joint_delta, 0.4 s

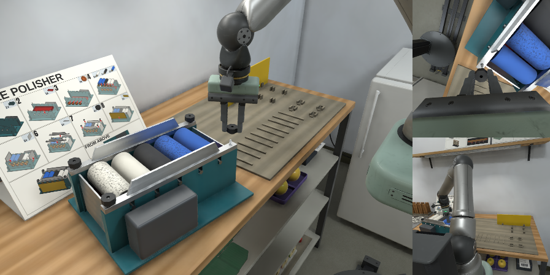R joints -6 35 43 105 -30 53 -57, 431 310 1002, 0 -1 -100, 87 49 -1, 25. Torso joints 574. Base. Camera 34 918 1408, 53 -67 -52, -79 -62 0

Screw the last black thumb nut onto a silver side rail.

R486514492499489488512475 B500500500
